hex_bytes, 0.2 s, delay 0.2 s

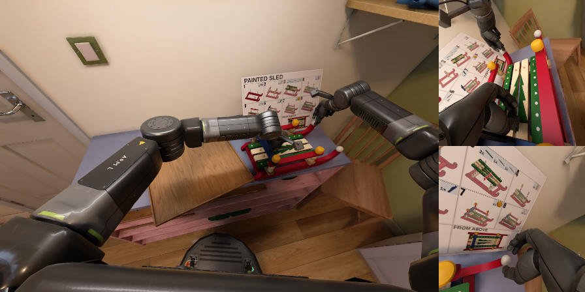R 463 464 541, 0 100 0, 39 0 92, 31, tips 14 23 125, 24 70 125, 6 70 125, -10 39 65, -22 39 59. L 235 503 395, 0 100 0, -72 0 -70, 15, tips 15 -32 124, 24 -62 126, 6 -63 125, -10 -40 66, -21 -39 60. Base. Head 3 49. Camera 582, 0 77 63, 100 0 0

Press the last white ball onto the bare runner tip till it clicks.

80488D7FA800800800ABF800800800800800800800800800800800800800800800800800800800800800B1A800800800800800800800800800800800800800800800800800800800800
